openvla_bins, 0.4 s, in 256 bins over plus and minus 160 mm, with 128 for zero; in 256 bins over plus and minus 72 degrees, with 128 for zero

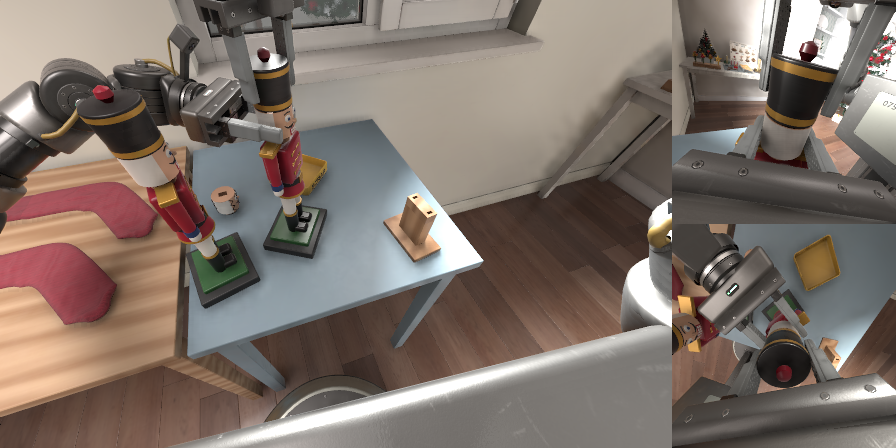R -88 -186 343, 1 63 78, 61 -62 50, 56. L -82 -149 387, 97 22 -4, -20 76 -61, 51. Base. Camera 475, 0 -63 -78

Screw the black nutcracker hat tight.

128 128 128 128 181 194 119 128 128 128 128 128 128 106 128 128 128
